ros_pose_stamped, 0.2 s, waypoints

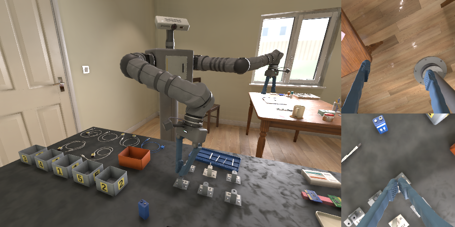R 676 -373 62, 2 -26 -97, -100 -9 0, 1. L 441 615 204, 0 0 -100, 0 -100 0, 124. Camera 1030 -643 407, -80 51 -30, 54 84 0
right_pose: {position: {x: 0.6757, y: -0.3727, z: 0.0623}, orientation: {x: 0.731, y: -0.669, z: 0.096, w: 0.090}}
right_gripper: {position: 0.0012}
left_pose: {position: {x: 0.4411, y: 0.6149, z: 0.2042}, orientation: {x: -1.000, y: 0.000, z: 0.000, w: 0.000}}
left_gripper: {position: 0.1240}

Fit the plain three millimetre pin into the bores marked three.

right_pose: {position: {x: 0.6758, y: -0.3725, z: 0.0931}, orientation: {x: 0.732, y: -0.669, z: 0.095, w: 0.090}}
right_gripper: {position: 0.0004}
left_pose: {position: {x: 0.4410, y: 0.6148, z: 0.2042}, orientation: {x: -1.000, y: 0.000, z: 0.000, w: 0.000}}
